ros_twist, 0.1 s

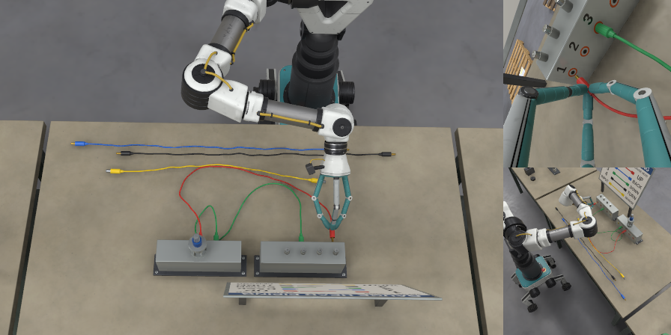R 690 2 58, 76 2 -64, -64 -2 -77, 3, tips 0 -6 198, 7 6 199, -7 5 199. Base. Camera 1305 -237 1703, -43 1 -90, -2 100 2

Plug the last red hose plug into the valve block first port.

twist: {linear: {x: 0.020, y: -0.001, z: -0.001}, angular: {x: 0.10, y: 0.00, z: -0.01}}
gripper: {position: 0.011}
thumb: {thumb_x: 0.000, thumb_y: 0.000, thumb_z: 0.000}
index: {index_x: 0.000, index_y: 0.000, index_z: 0.000}
middle: {middle_x: 0.000, middle_y: 0.000, middle_z: 0.000}
cmd_vel: {linear: {x: 0.000, y: 0.000}, angular: {z: 0.00}}
